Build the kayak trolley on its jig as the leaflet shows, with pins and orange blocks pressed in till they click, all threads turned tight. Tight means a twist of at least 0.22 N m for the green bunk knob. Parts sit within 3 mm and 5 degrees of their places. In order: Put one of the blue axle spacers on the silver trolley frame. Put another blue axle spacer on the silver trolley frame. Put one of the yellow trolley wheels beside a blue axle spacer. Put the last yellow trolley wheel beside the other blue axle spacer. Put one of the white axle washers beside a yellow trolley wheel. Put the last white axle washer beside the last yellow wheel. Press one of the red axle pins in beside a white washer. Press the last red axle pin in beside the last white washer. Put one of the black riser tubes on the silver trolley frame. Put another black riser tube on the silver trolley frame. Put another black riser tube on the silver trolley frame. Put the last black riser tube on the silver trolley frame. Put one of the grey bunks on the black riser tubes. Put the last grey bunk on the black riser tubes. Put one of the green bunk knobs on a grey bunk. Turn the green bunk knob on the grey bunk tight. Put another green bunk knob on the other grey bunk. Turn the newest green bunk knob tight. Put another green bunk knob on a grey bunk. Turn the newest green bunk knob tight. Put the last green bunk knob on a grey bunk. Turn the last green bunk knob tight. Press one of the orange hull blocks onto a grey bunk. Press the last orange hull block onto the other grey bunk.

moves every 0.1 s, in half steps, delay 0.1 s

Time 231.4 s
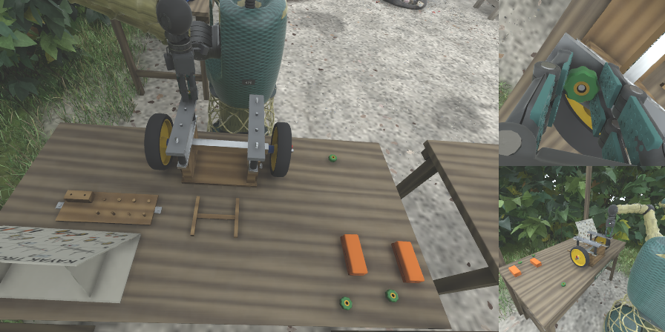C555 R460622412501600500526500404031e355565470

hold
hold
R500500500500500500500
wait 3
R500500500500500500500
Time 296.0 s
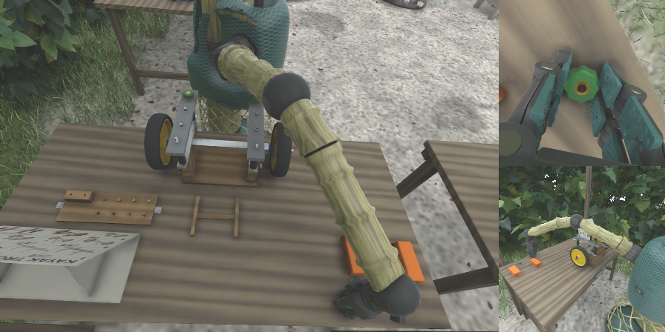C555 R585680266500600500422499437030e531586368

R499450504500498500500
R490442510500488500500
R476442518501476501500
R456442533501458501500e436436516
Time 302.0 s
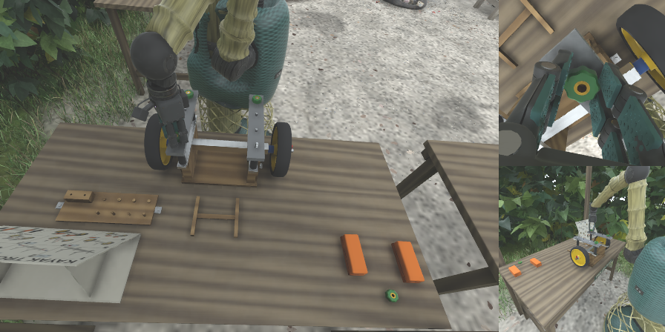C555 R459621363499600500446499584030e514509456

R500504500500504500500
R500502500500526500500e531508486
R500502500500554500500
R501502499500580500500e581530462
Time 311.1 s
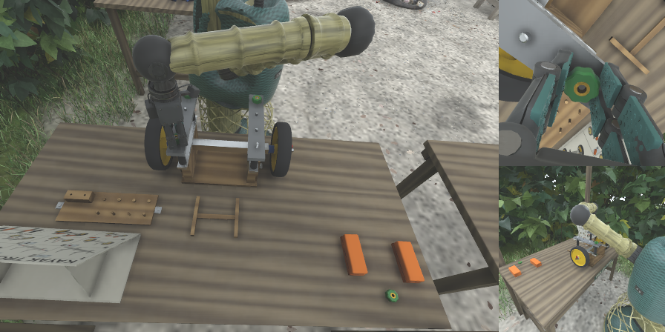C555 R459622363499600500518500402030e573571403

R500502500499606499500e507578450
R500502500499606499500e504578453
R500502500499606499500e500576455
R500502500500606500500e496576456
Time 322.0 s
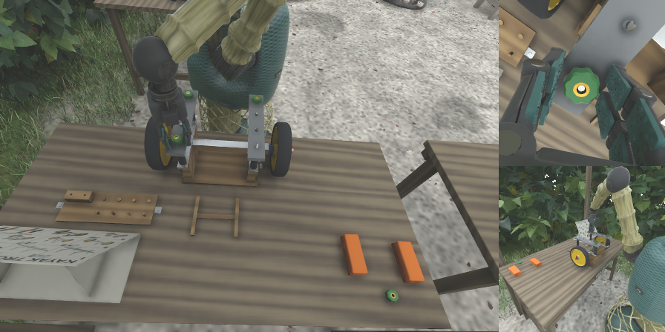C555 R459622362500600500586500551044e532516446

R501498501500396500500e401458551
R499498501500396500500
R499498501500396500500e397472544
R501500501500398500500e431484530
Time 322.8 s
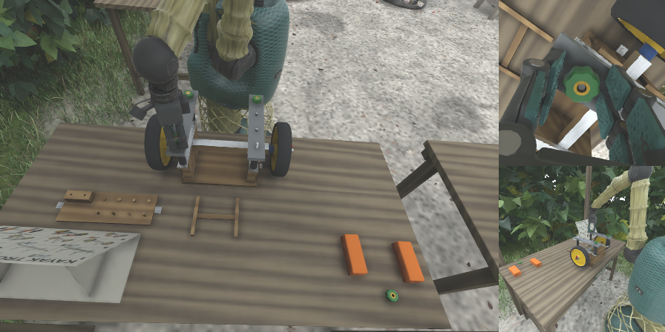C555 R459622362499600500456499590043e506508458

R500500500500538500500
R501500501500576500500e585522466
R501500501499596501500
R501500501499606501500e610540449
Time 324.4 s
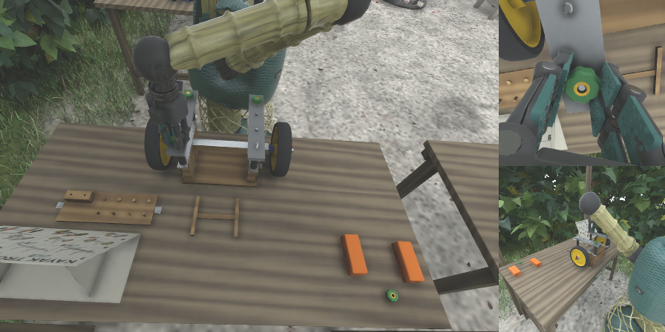C555 R459622363499600500577501437030e569555413

R500502500499606499500e525582443
R500502500499606499500e520582446
R500502500499606499500e515580448
R500502500499606499500e510578450
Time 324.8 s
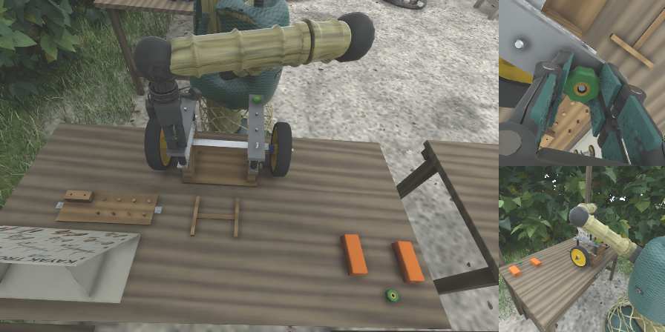C555 R459622363499600500508500400030e574573402

R500502500499606499500e506578452
R500502500499606499500e501578453
R500502500497606500500e499576456
R500502500497606500500e494576458
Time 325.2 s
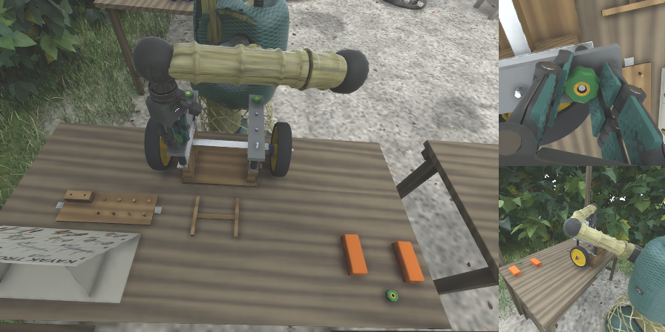C555 R459622363499600501434500424030e574590392

R500502500497604500500
R500502500497590500500e497518492
R500502500497570500500e506466520
R500502500499542501500e507460524
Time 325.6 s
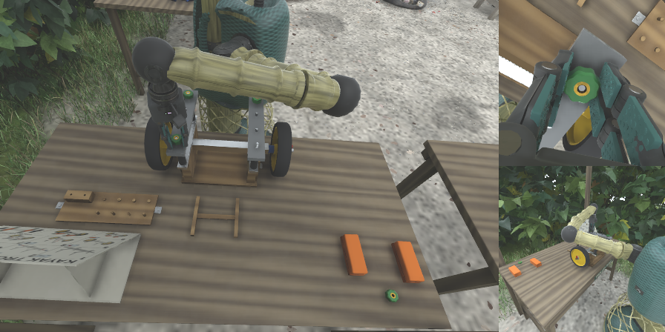C555 R459622363499600501400499491030e573594389

hold
hold
hold
R500500500500500500500
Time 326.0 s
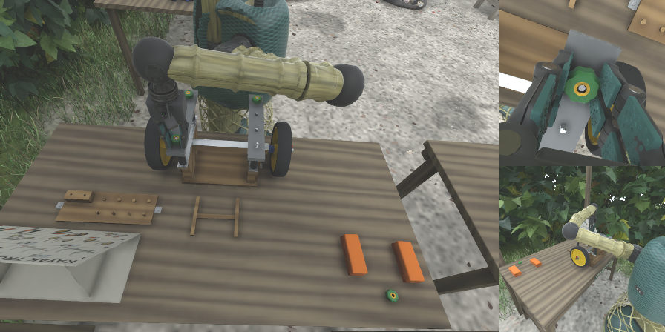C555 R459622363499600501400499498030e574591390

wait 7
R500500500499474501514
R500502500499444501500e504462524
R500502500499418501500e501446533
R500500500500402500500e499430541
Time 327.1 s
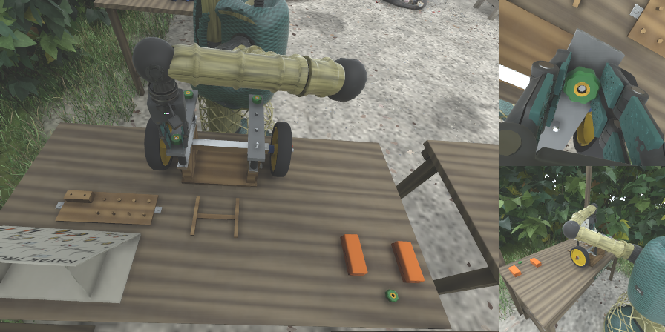C555 R459623362499600500408499462044e574584395

R500498503500396500500e494422545
R500498503499396501500
R501498501499396501500e489424551
R501498501500394500500
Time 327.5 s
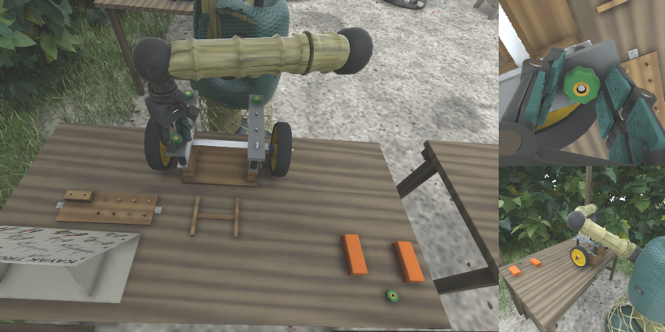C555 R459623363499600500462499407044e572567405

R500500500501394501500e476424552
R499498501499396501500e473426552
R501498501499396501500
R501498501500396500500e459422555
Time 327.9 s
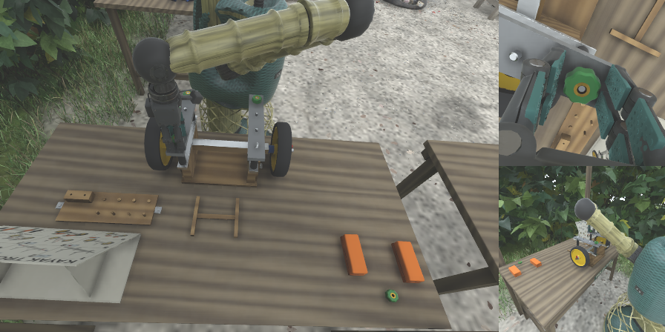C555 R459623362499600500540500408044e566549417

R499498501501394501500
R500500500500394503500e446426557
R501498501499396501500e442430558
R501498501500396500500
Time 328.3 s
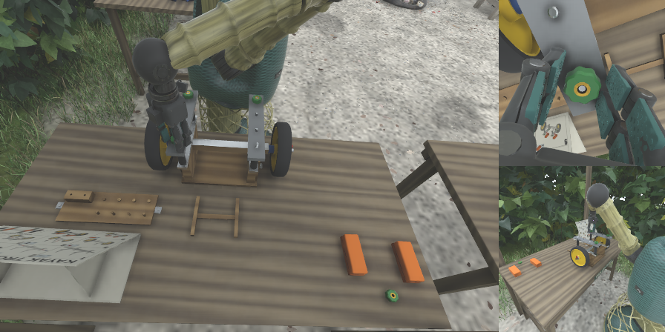C555 R459623363499600500590501456044e554533430

R500498500500394500500e425434558
R499498501500396500500
R500498503500396500500e417442555
R501498501500396500500
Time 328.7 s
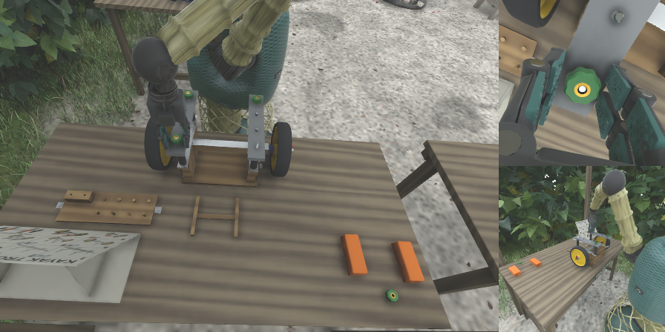C555 R459623362499600500594501533044e537519443

R501500501500396500500e404452554
R501500501500396500500
R500498503500396500500e394464550
R499498501500396500500e398472543
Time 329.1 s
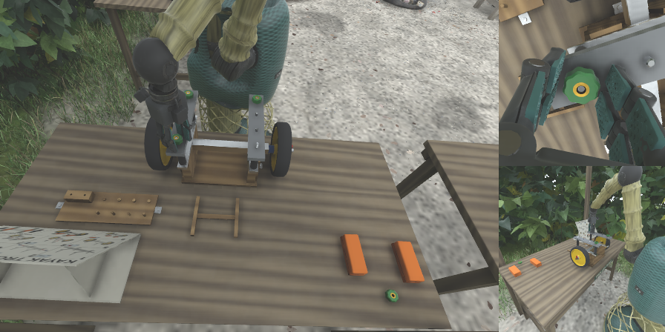C555 R459623363499600500543500591044e515510454

R500498500500398500500e431484527
R500498500500402500500e472494511
R503500500500414500500e497498503
R501500501500434500478e504500499
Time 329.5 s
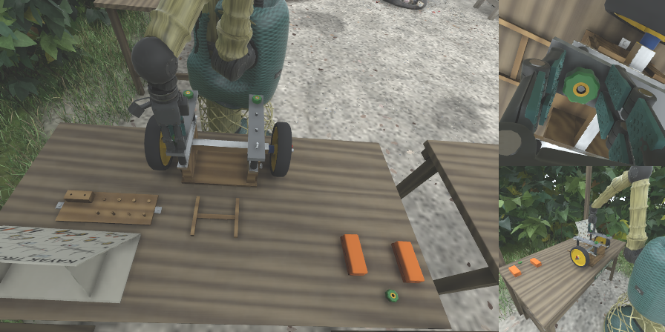C555 R459623362499600500462499592044e506508458

R499500501500484500500e528504491
R500500500500538500500
R501500501500578500500e588522466
R501500501500600500500
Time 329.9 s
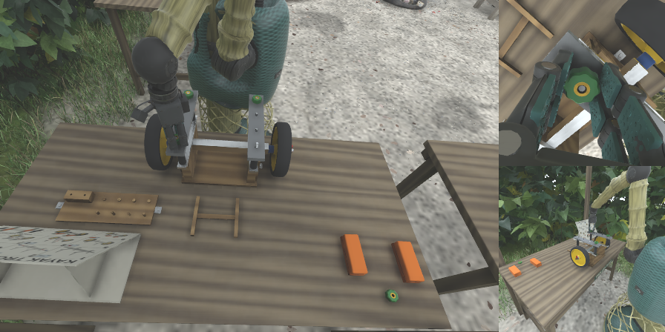C555 R459623363500600500470500595030e516510453

R501500501500610500500e614544448
R501500501500612500500
R501500501501612501500e606558439
R500500500501612501500e603566436
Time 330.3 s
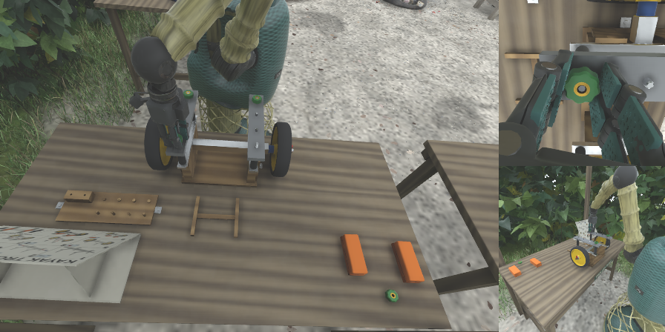C555 R459623363500600500548500588030e539520442

R500500500501612501500e595572433
R500500500501612501500e586576433
R500500500500610500500e576578435
R500500500500610500500
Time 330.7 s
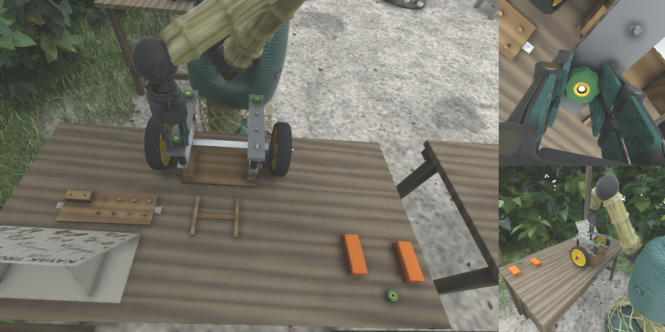C555 R459623363500600499599501512030e557536428

R500500500500610500500e559582435
R500502500500612500500e555588433
R500502500500612500500e544586436
R500502500500610500500e535586439
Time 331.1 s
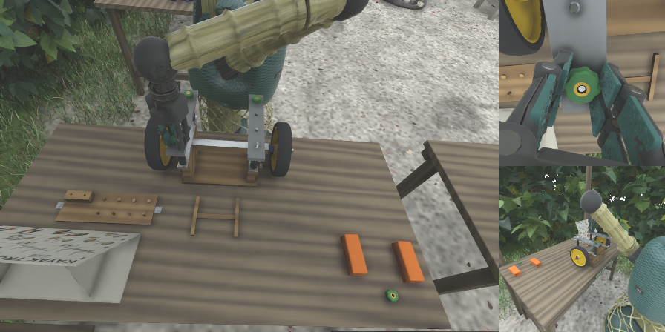C555 R459623363499600500582501443030e568554414

R500502500499610499500e530586442
R500502500499612499500e523586443
R500502500499612499500e517584446
R500502500499610499500e513584448
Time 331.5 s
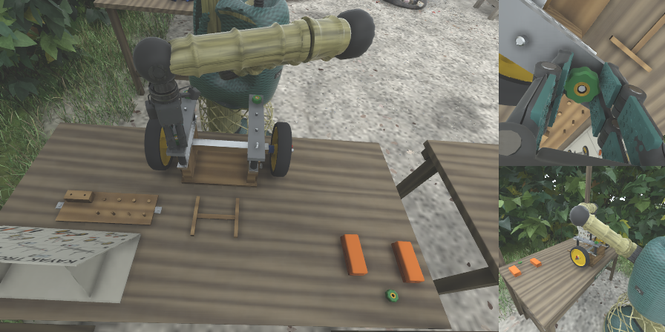C555 R459623363499600500513500401030e573572402

R500502500499610499500e508584449
R500502500500612500500e503582452
R500502500500612500500e499580453
R500502500500608500500
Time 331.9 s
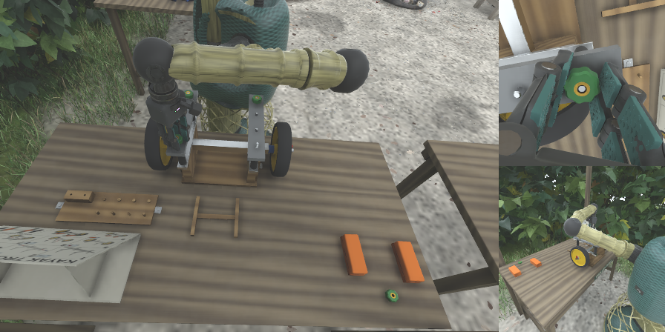C555 R459623363499600500435500424030e574590392

R500502500500592500500e497520489
R500502500499572499500e501466518
R500502500497544500500e501462521
hold
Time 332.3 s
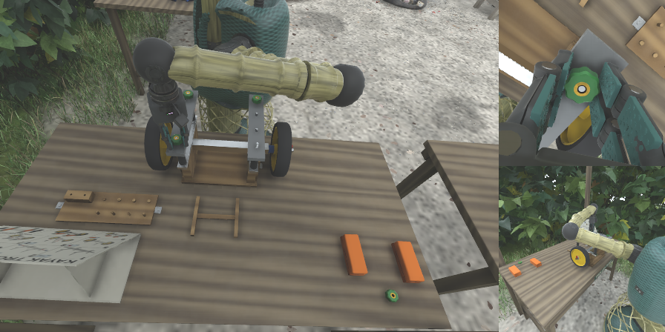C555 R459623363499600500403499476030e574588393

R500502500500508500500
hold
hold
R500500500500500500500
hold
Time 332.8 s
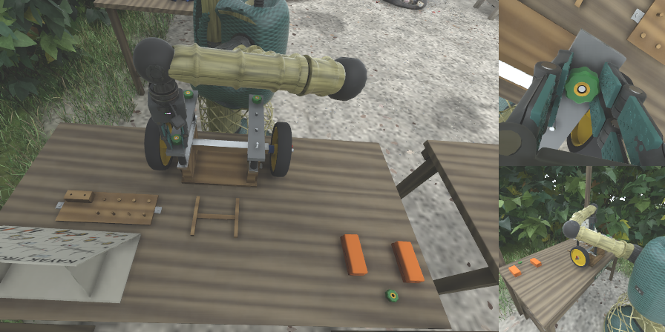C555 R459623363499600501403499478030e574588393

hold
hold
R500500500500500500517
hold
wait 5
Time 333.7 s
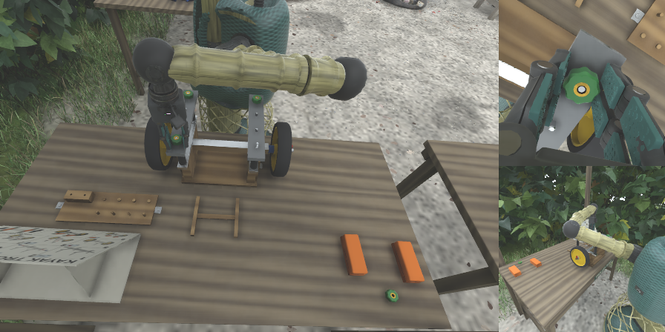C555 R459623362499600501403499478047e574588393

hold
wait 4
R500498503500502500500
hold
R499500501500502500500
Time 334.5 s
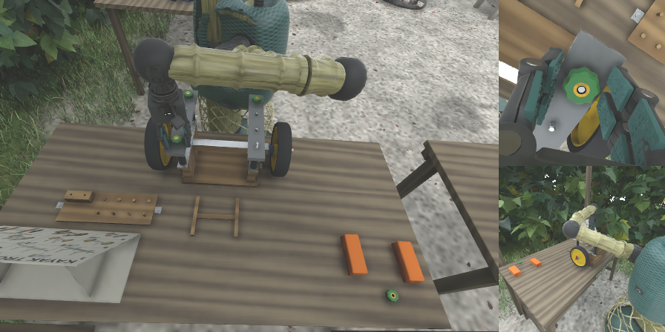C555 R459623363499600501402499478047e574588393

hold
hold
R501496501e500486508
R501490501e500470517
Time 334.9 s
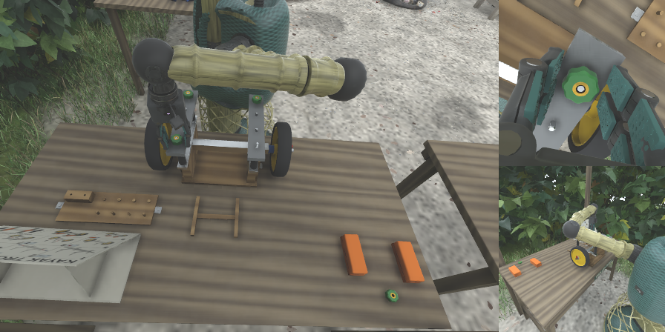C555 R459623363499600501402499479047e574587393

R500482503e497462520
R500474500499498501500e496460521
R506472492499488501500e499470518
R513472482500476500500
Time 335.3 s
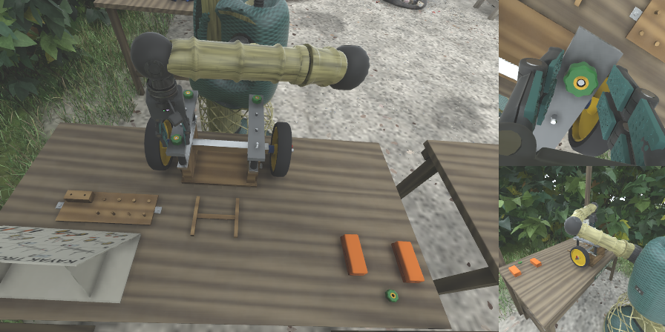C555 R459618362499600500403499475047e574579397

R523480466500460500500
R531486452500442500500e501466527
R541492436500422500500e501464530
R548498424500408500500e497458531
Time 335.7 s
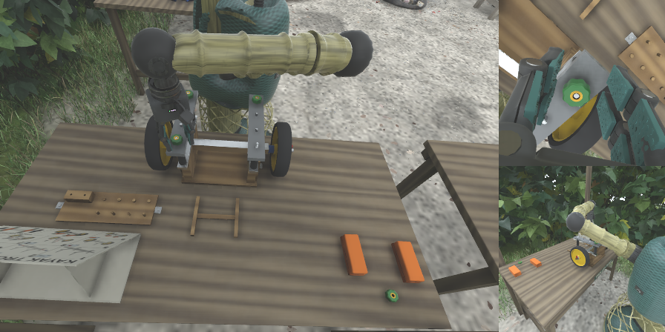C555 R464615354499600500417499444047e574572403

R551502418500402500500e492456528
R554502415499398499500e484456524
R554502415499396499500e479458518
R554502415499396499500e475460511
